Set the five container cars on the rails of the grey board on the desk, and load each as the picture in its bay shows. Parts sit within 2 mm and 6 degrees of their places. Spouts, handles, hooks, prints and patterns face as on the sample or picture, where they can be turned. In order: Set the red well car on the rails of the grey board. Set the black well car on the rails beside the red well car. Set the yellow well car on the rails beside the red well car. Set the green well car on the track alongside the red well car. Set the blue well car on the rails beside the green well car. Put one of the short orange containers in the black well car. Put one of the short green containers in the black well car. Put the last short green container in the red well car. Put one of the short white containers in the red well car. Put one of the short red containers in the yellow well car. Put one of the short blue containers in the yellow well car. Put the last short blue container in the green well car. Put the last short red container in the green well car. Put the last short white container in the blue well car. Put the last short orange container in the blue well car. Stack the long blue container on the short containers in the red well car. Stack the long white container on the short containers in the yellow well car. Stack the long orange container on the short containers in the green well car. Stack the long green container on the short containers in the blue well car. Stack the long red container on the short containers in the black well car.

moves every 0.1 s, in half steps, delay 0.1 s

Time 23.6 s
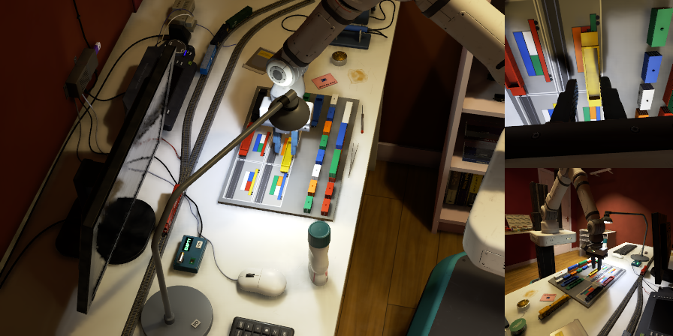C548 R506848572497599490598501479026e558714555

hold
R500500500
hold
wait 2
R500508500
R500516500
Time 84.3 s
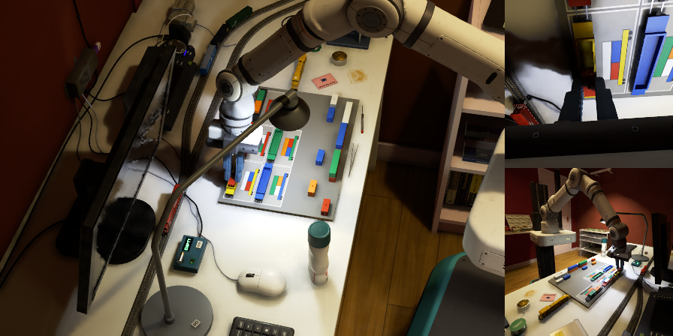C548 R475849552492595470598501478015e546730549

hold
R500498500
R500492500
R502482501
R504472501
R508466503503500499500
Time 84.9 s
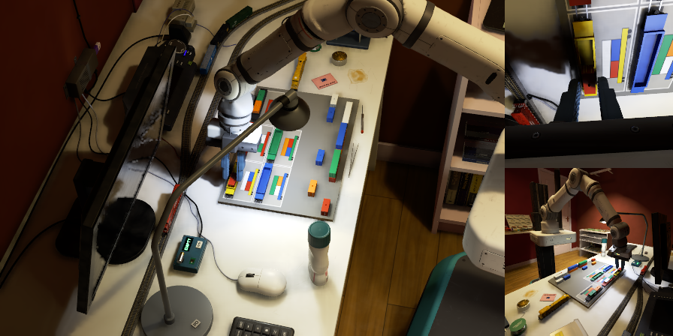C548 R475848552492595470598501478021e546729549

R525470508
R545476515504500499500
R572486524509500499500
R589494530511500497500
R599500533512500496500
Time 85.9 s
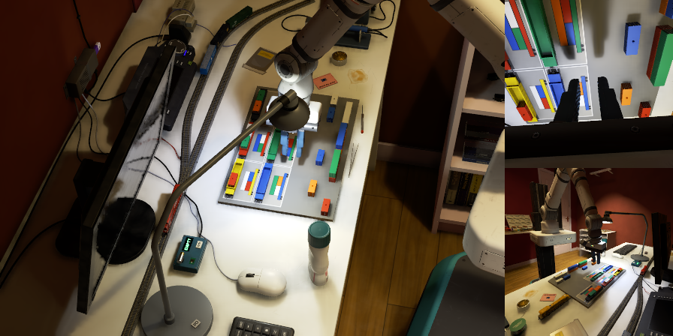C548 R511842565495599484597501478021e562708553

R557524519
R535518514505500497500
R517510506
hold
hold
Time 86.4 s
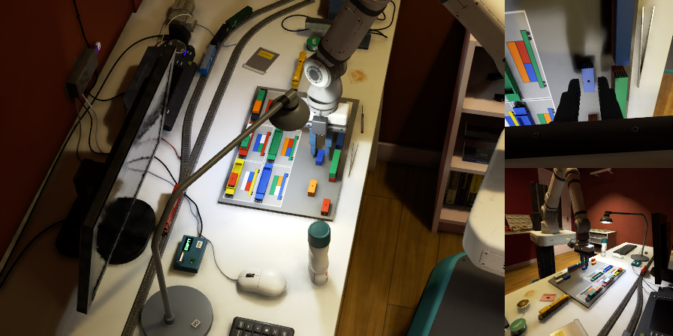C548 R524848569497599490597501478021e565707556

hold
hold
R499508502
R499516502
R499516502
R500512500
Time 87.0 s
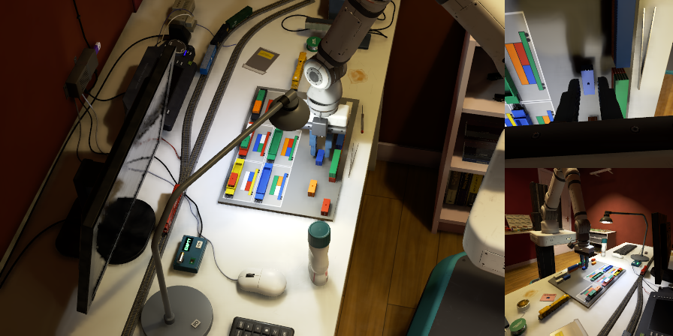C548 R524849569497599490597501478021e564708556

hold
hold
hold
R500500500500500500497
R500500500500500500497
hold
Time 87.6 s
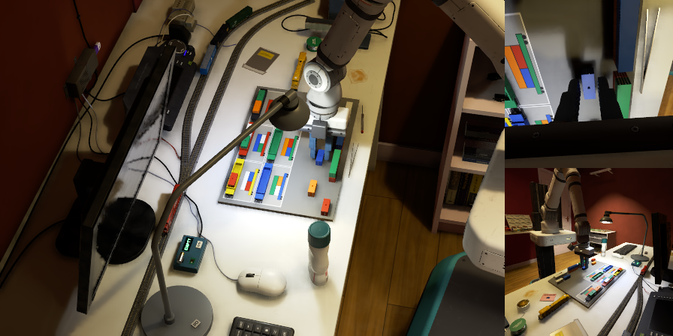C548 R524851570497599490597501478021e563709557

R500498500500500500497
hold
R500500500500500500497
hold
R501500498500500500497
R494494498500500500497
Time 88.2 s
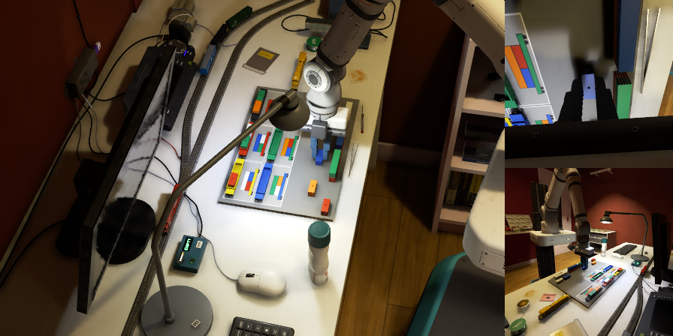C548 R524851570497599490597501478014e563709556

R484484497501500503497
R462470494501500504497
R439458488501500509497
R417458485503500511497
R402466484504500514497
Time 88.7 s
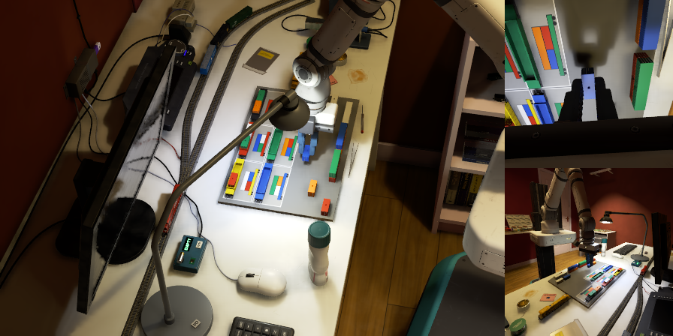C548 R512843567492599491597506478014e563706552

R392484483504500514497
R388502481502500513497
R394512481502500513497
R406514483502500513497
R426512488503500511497
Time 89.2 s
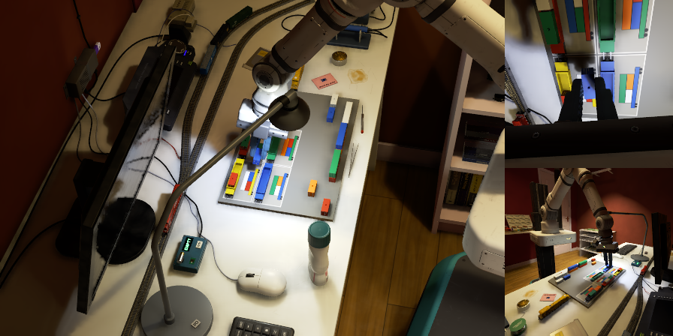C548 R487842563481598494596517478014e556713548

R450510492502500507497
R474506496501500504497
R490502499501500503497
R498500499501500503497
R500500500499500502497
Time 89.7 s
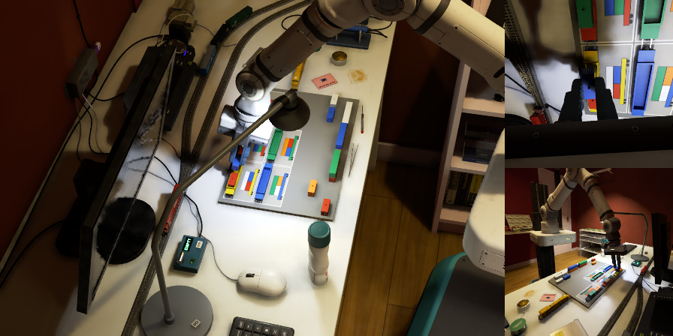C548 R478844562477597495595521478014e552718546

R500500500500500500497
R502500501500500500497
R501500498500500500497
R500498500500500500497
R500500500500500500497
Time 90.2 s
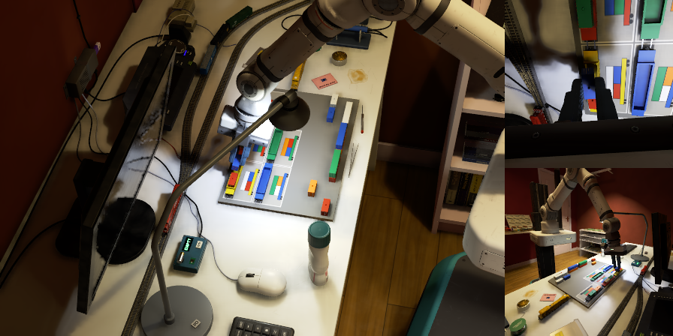C548 R478844562477597495595522478014e552718546

R500504500500500500497
R502508501500500500497
R501510498500500500497
R499510496500500500497
R499508496500500500497
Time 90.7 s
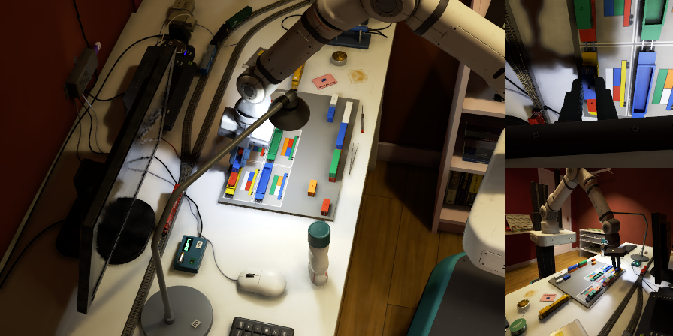C548 R478846561477597495595522478014e551720546

R499506497500500500497
R501504498500500500497
R503504499500500500497
R504504499499500497497
R502504501498500493497
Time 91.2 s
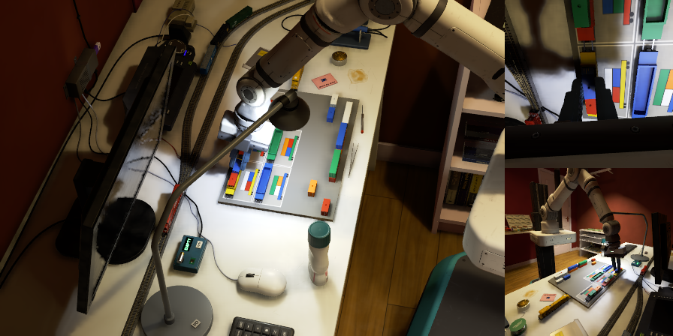C548 R478848561477597495595522478014e550720546

R497506501496500486497
R496506501496500480497
R497506503495500477500
R499506502494500479500
R499504502497500484507
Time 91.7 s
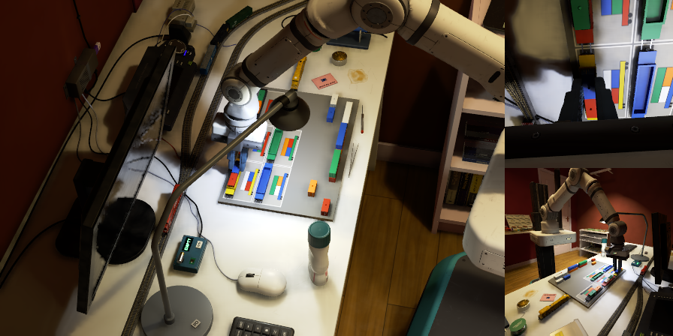C548 R477849561493599490597504478014e547727547

hold
hold
hold
R500496500
R500490500
R502482501
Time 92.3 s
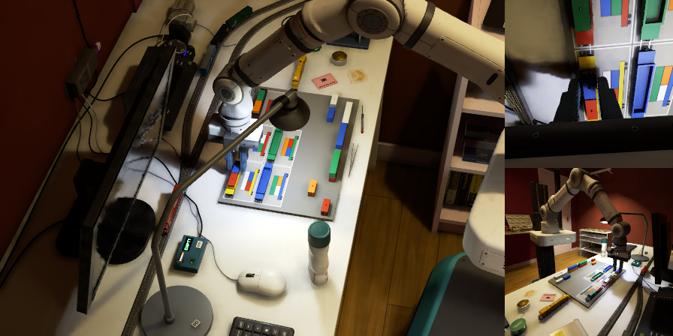C548 R477849561497599490597501478021e546729547

R504474501
R514472509
R527478522
R545486536503500499500
R562494548
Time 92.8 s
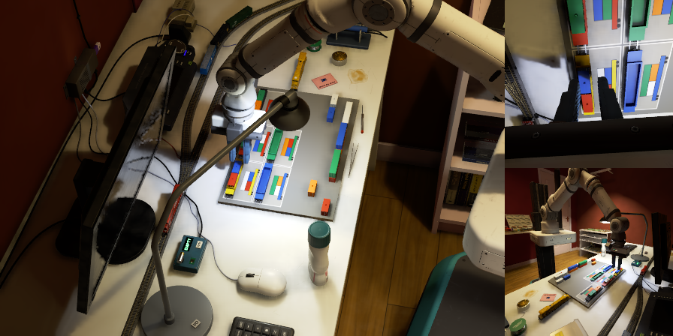C548 R480844563497599490597501478021e549724548

R574498555505500497500
R579500560
R581498561504500499500
R582500563504500499500
R581498561505500497500
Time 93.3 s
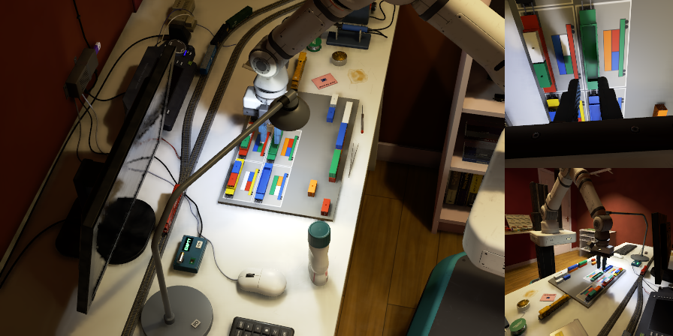C548 R501843579497600494597501478021e559714557

R581500561
R581502561504500499500
R582506563505500497500
R575512559505500497500
R567518552504500499500
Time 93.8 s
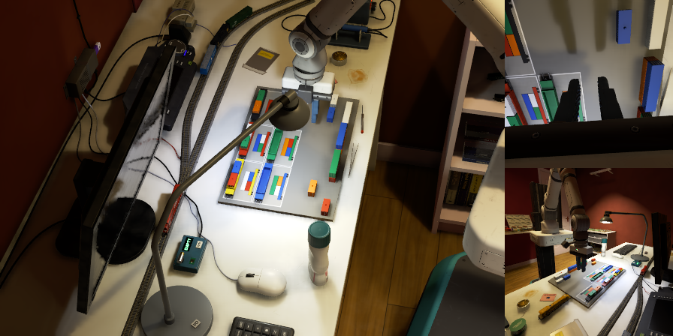C548 R520844594499600497597501478021e567710565

R554518539
R537514527503500499500
R520510515
hold
hold
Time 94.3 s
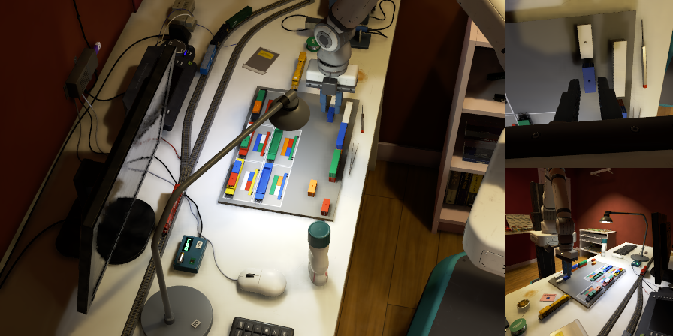C548 R532848603499600500597501478021e571710572

hold
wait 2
R500508500
R500516500
R499518502
R499510502
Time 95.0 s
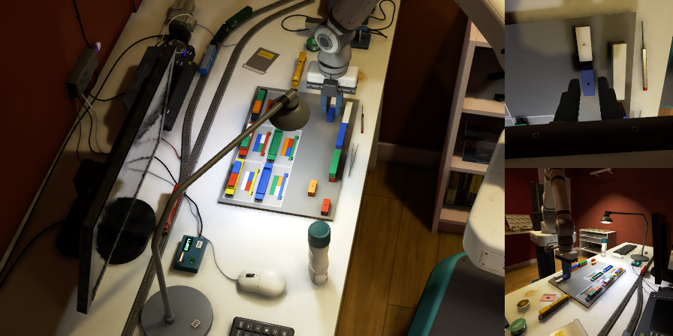C548 R532850603499600500597500478021e570712572

R500504500
hold
R500500500500500500497
R500500500500500500497
hold
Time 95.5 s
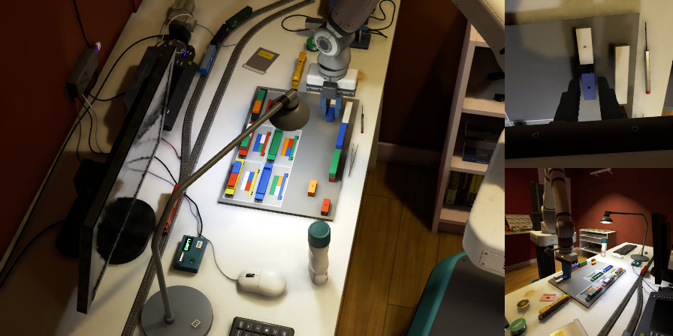C548 R532851603499600500597501478018e570713573

R500500500500500500497
hold
R500500500500500500497
hold
R501500498500500500497
R501498498500500500497
R496490494500500500497
R485480489501500503497
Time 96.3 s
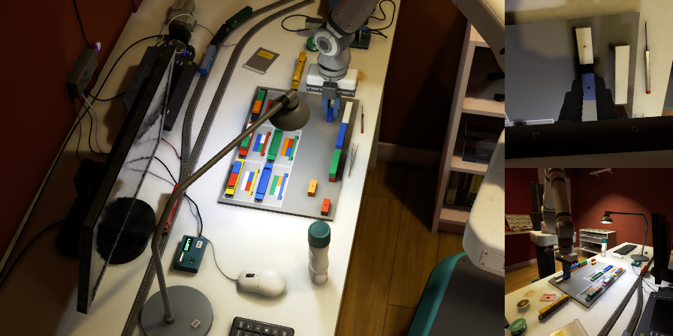C548 R532851603499600500597501478014e570712572

R470468477503500505497
R458462467501500509497
R446466459501500509497
R439474454503500511497
R434486451503500511497
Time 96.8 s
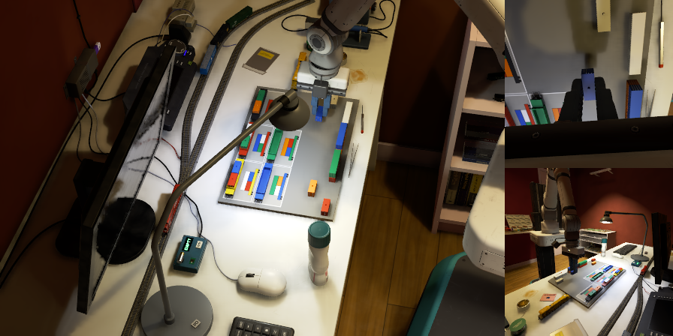C548 R522843595494600501597507478014e569707564

R436494451503500511497
R436504451503500511497
R436510451503500511497
R441514455501500511497
R449516462501500511497
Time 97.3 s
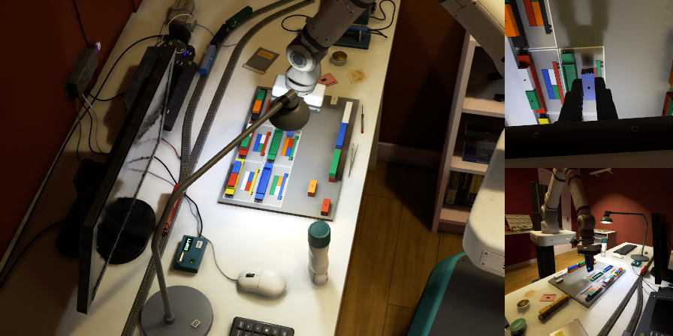C548 R507843584485599504596516478014e564709557

R465516473501500509497
R480514483501500504497
R490506492499498502497
hold
R500498500500500500500
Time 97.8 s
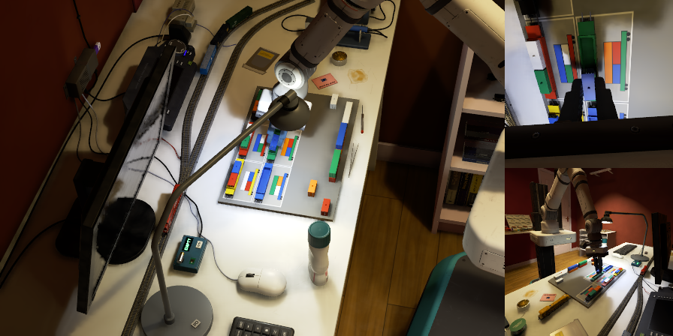C548 R498846578479598504595522479014e559712554

hold
R500500500500500500497
R500500500500500500497
R500500500500500500497
R500498500500500500497
R502500501500500500497
R502500501500500500497
R500502500500500500497
R500506500500500500497
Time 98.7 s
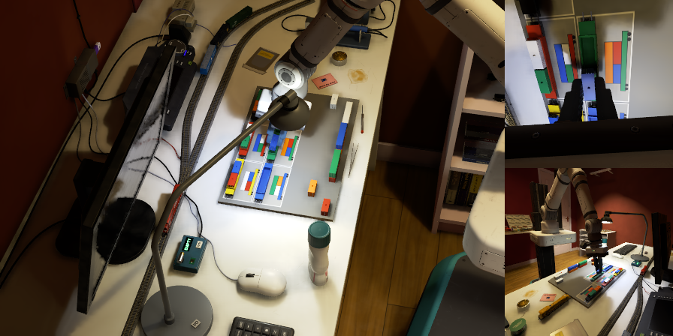C548 R499846578479598504595521479014e559712554

R502510501500500500497
R503508499500500500497
R503504499501500498497
R501504498498500493497
R498506499496500486500
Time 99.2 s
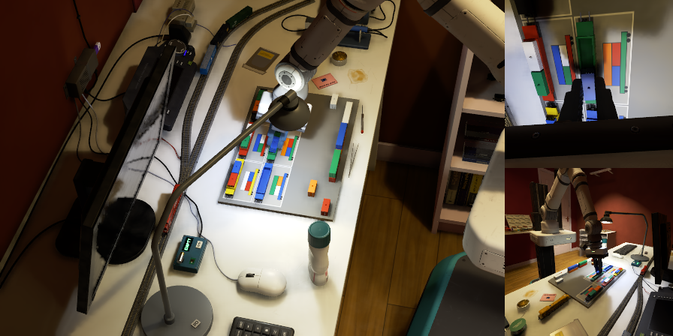C548 R499848577480598504595521479014e558713554

R498506499494500479500
R497504501495500477500
R497504501497500478500
R499504502497500484510
R500502500498500493507
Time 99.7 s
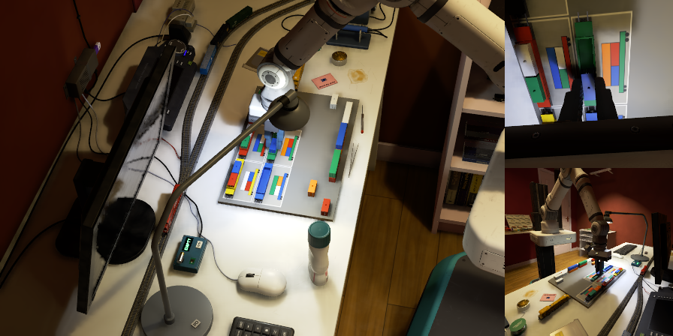C548 R498850577498600500598502478014e554719554

hold
R501498498500500500500
R501496498
R500488500
R500476500
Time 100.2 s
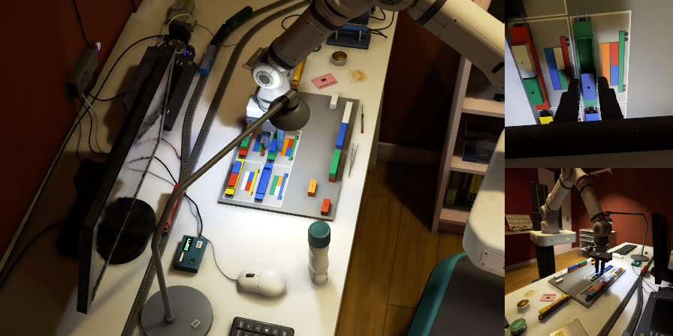C548 R498850577499600499598500478021e554719554

R503468497
R510468484497500501500
R519474468493500502500
R532482448489500503500
R545492429486500504500
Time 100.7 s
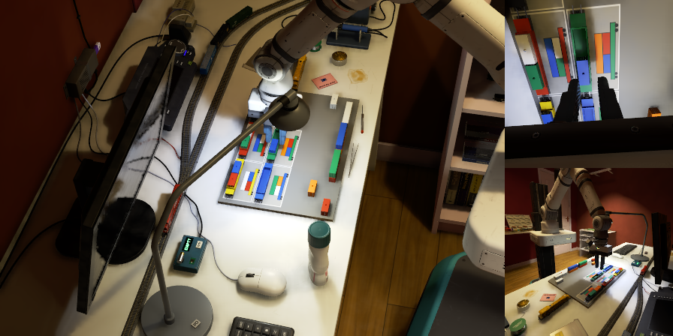C548 R500843574499600497597501478021e557714552

R552498414484500503500
R557500407482500502500
R557502405480500504500
R559506406480500504500
R555514413482500504500
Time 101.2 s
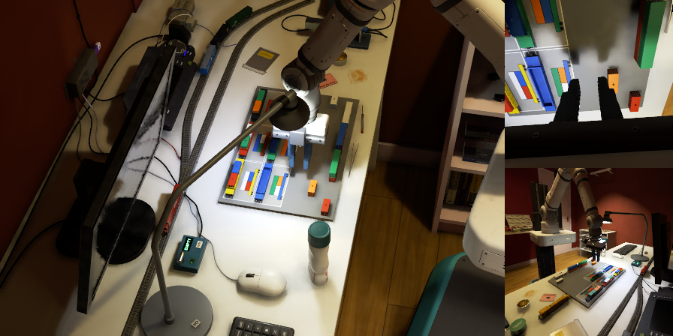C548 R515842550495598481597501478021e563704545

R548520421484500505500
R538520437487500502500
R527516458491500501500
R514510477
R505504491497500501500
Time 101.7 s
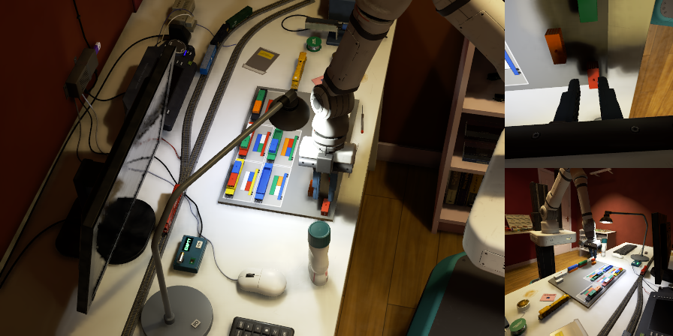C548 R525847534492595471597501478021e562704541

hold
hold
hold
hold
R502510501
R502518501
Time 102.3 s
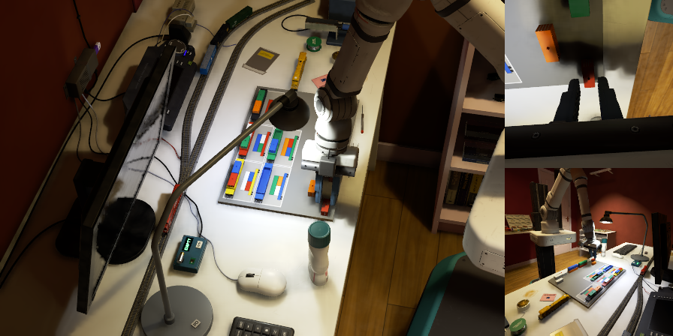C548 R525847533492595470597501478021e562705542

R499518502
R499510502
R500504500
hold
hold
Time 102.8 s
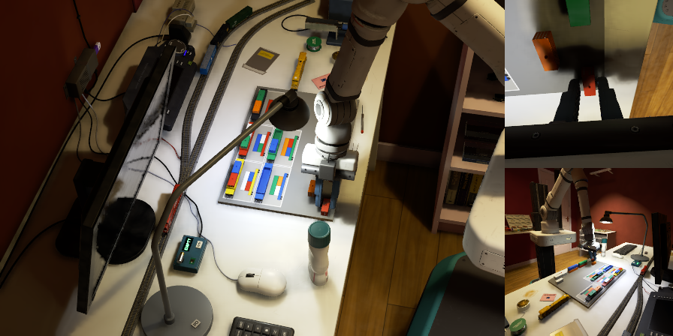C548 R525850533492595470597501478021e560707542

R500500500500500500497
hold
R500500500500500500497
R500500500500500500497
R500500500500500500497
R500500500500500500497
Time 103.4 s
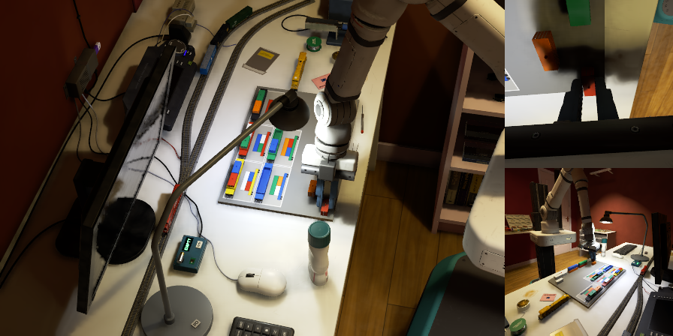C548 R525850533492595470597501478015e560707542

hold
R502500501500500500497
R500498500500500500497
R497488508500500500497
R491474520499500502497
R483460539501500504497
R475452555502500507497
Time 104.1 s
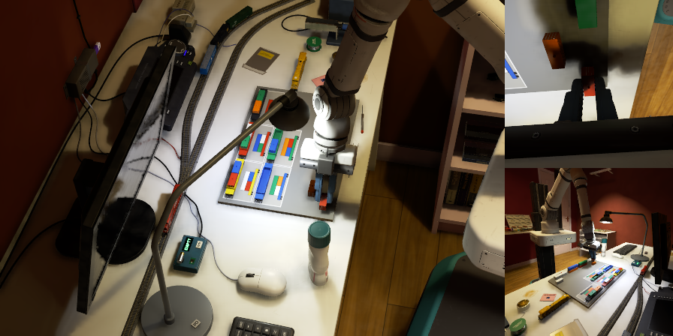C548 R523846538491595470597502478013e563704544

R468456571502500507497
R462466580501500509497
R461482584503500509497
R461494584503500509497
R461500584503500509497
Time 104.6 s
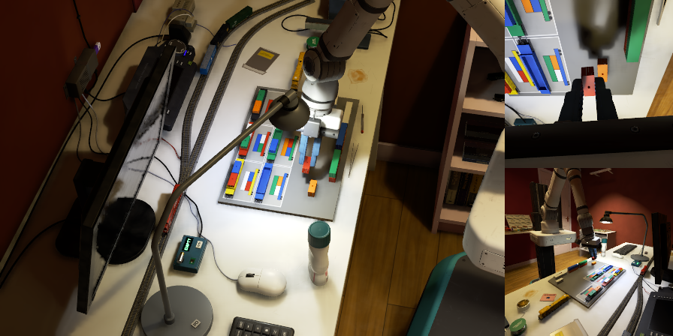C548 R515838556484595472597510478013e567702551

R461502586503500509497
R461504586503500509497
R462510582503500509497
R464518575503500509497
R470522564501500509497
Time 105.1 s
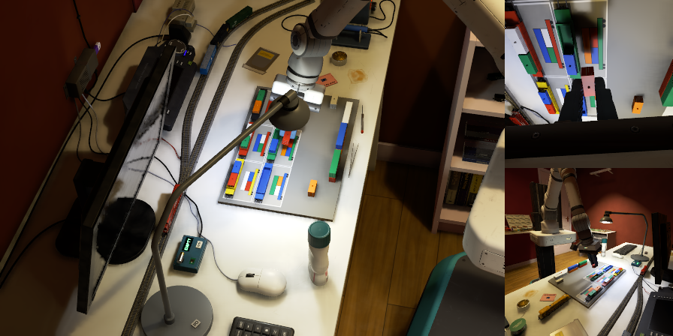C548 R505840578476594474596518478013e566709562

R478520547500500506497
R486514529501502503497
R494508513
R499502504502500501500
R500500500
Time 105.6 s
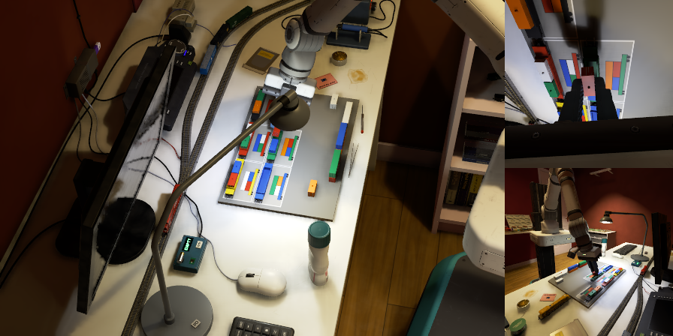C548 R501844587473593475595522478013e564716569

R501498498500500500497
R501500498500500500497
R500500500500500500497
R500500500500500500497
R500498500500500500497
R500498500500500500497
R500500500500500500497
R500504500500500500497
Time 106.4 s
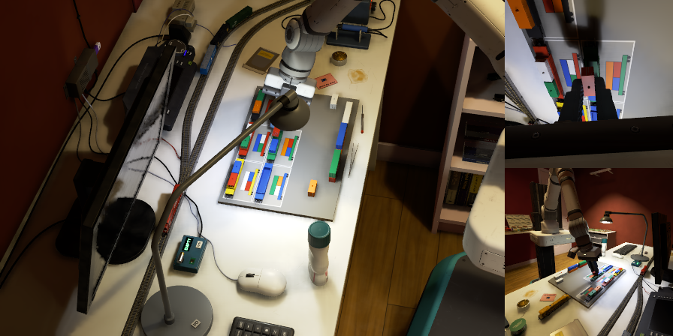C548 R501844587473593475595522478013e564716569

R501508498500500500497
R501510496500500500497
R500510494500500500497
R497508495500500500497
R499506497500500500497
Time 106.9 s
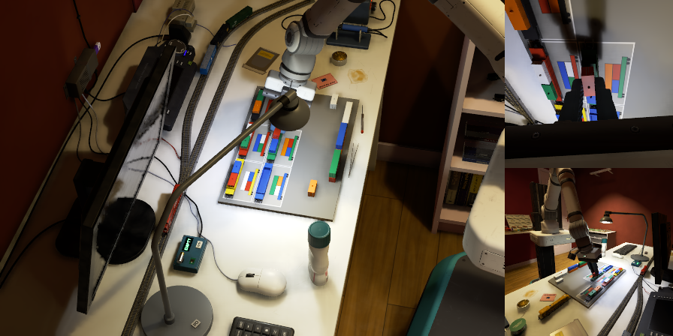C548 R501846586473593475595522478013e563717569

R503506499
hold
R502504501499500497500
R499504502498500493500
R499506502496500486500
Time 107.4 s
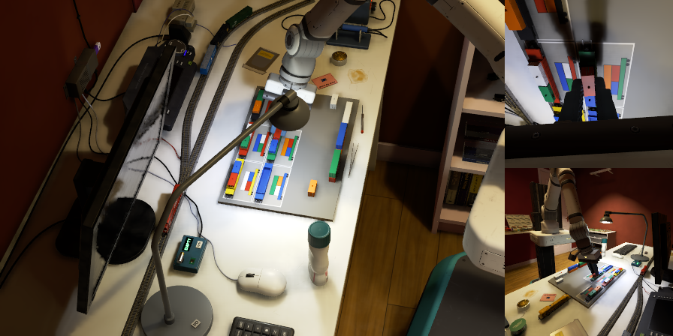C548 R501847586474593475595521478013e563718569

R497506501496500480500
R497506501495500477500
R497506501494500479500
R499504502497500484510
R500502500499500491507
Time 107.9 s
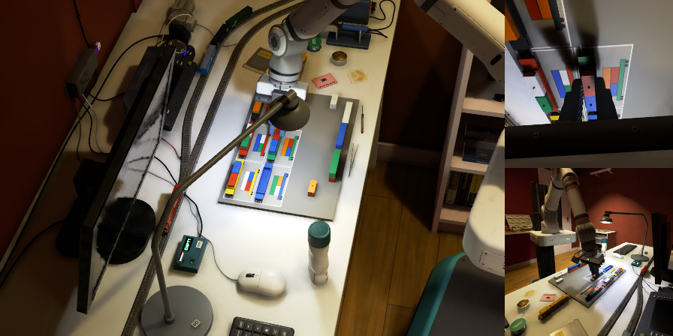C548 R500849586489595471597504477013e559724569

R500498500
hold
R500496500
R500490500
R502482501
